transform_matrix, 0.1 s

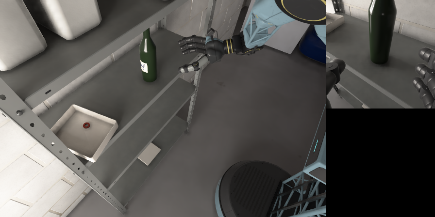R 746 48 140, 79 49 -37, 53 -85 1, 124, tips 0 -75 176, 30 72 178, 0 73 178, -30 73 179. Camera 400 650 701, 36 -47 -81, -79 -61 0
matrix: 0.312 0.527 0.790 0.746 0.206 -0.850 0.486 0.048 0.927 0.011 -0.374 0.140; gripper: 0.124; thumb: 0.000 -0.075 0.176; index: 0.030 0.072 0.178; middle: 0.000 0.073 0.178; ring: -0.030 0.073 0.179

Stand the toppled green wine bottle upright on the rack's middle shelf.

done
